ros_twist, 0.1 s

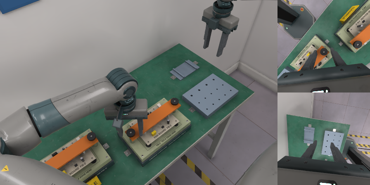R 561 -335 202, 0 0 -100, -100 -7 0, 60. L 470 147 133, 0 0 -100, 57 82 0, 60. Base. Camera 106 295 819, 56 -31 -77, -56 -83 -7

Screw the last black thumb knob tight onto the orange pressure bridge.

right_twist: {linear: {x: 0.000, y: 0.000, z: 0.000}, angular: {x: 0.00, y: 0.00, z: 0.00}}
right_gripper: {position: 0.060}
left_twist: {linear: {x: 0.001, y: 0.000, z: 0.070}, angular: {x: 0.00, y: 0.00, z: 0.00}}
left_gripper: {position: 0.060}
cmd_vel: {linear: {x: 0.000, y: 0.000}, angular: {z: 0.00}}
